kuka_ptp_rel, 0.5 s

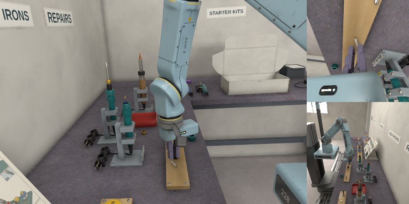R joints 31 43 -5 123 8 18 13, 406 -238 51, -1 1 -100, 90 44 0, 8. Torso joints 482. Base. Camera 411 347 404, 6 -95 -31, -100 -4 -7

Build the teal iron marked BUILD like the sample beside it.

PTP_REL {A1 0.87, A2 3.27, A3 1.02, A4 -0.09, A5 1.54, A6 -4.06, A7 0.65}
GRIP(9.1)
